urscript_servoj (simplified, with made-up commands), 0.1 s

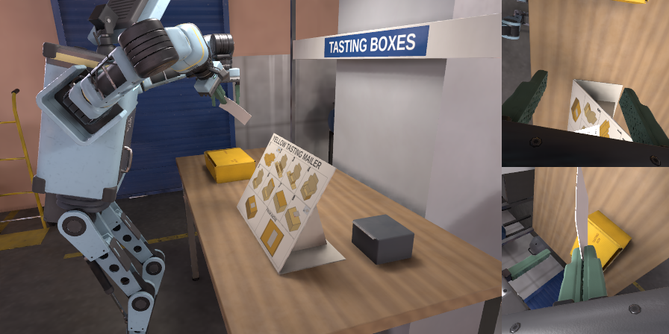R joints 141 51 -103 130 91 -54 -51, 425 -106 1188, 46 46 -76, -53 -54 -65, 0. L joints 119 13 -80 89 102 -102 -13, 448 14 1164, 1 -1 -100, 100 -1 1, 80. Torso joints 481. Base. Camera 277 -1266 1326, 19 93 -31, 98 -21 -4
right: servoj([2.4528, 0.8937, -1.8034, 2.2674, 1.5902, -0.9412, -0.8950])
right: rq_move(254)
left: servoj([2.0698, 0.2320, -1.4019, 1.5463, 1.7758, -1.7830, -0.2224])
left: rq_move(70)
set_torso([0.481])
set_base([0.000, 0.000, 0.0000])

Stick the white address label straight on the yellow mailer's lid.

right: servoj([2.4527, 0.8996, -1.8036, 2.2695, 1.5912, -0.9405, -0.8985])
right: rq_move(255)
left: servoj([2.0708, 0.2274, -1.4027, 1.5433, 1.7757, -1.7837, -0.2210])
set_base([-0.005, 0.012, 0.0093])
